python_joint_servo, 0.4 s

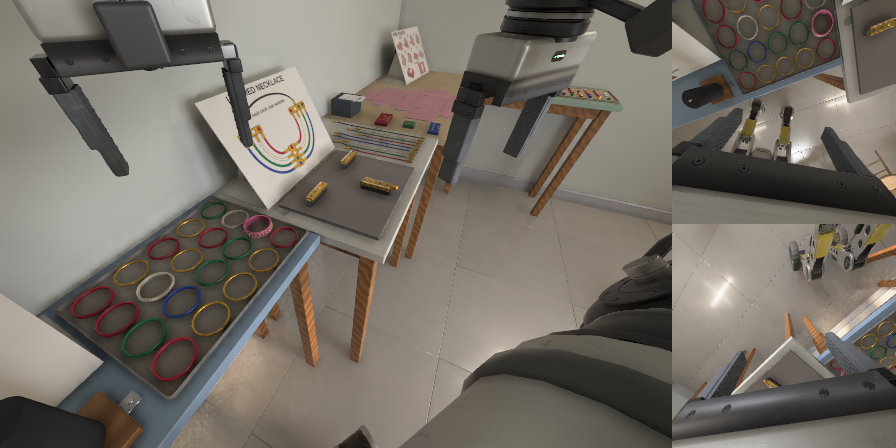R joints 20 117 8 125 -52 97 -145, 263 -337 311, 0 0 -100, 0 100 0, 110. L joints 125 6 -95 77 -56 97 -109, 403 -32 341, 0 0 -100, 0 -100 0, 110. Torso joints 381. Base. Head -30 43. Camera 112 -42 460, 63 -37 -68, -50 -86 0
right.servo_j([0.349, 2.044, 0.141, 2.189, -0.906, 1.697, -2.532])
right.gripper.move(0.110)
left.servo_j([2.184, 0.101, -1.663, 1.338, -0.971, 1.685, -1.899])
left.gripper.move(0.110)
torso.move(0.381)
base.move(0.000, 0.000, 0.000)
head.move(-0.526, 0.747)

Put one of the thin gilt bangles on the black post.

right.servo_j([0.349, 2.044, 0.142, 2.190, -0.906, 1.696, -2.531])
base.move(0.000, 0.000, 0.240)
